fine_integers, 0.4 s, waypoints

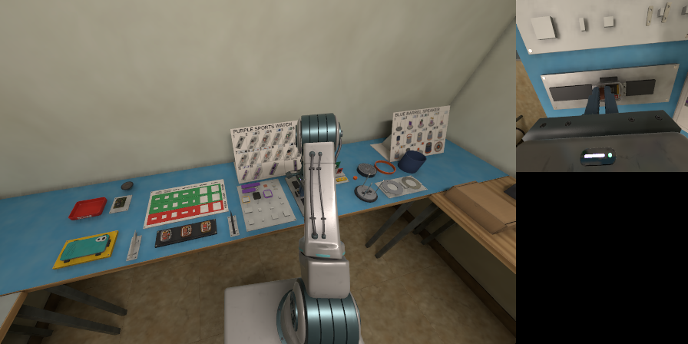R 578 -160 31, 0 0 -100, 99 12 0, 9. Base. Camera 5 140 771, 71 -9 -70, -13 -99 0
57788,-16025,3106,-20818,-23505,-61,905,0,0,0

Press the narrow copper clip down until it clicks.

57807,-16012,3386,-20821,-23502,-60,1305,-22,0,2
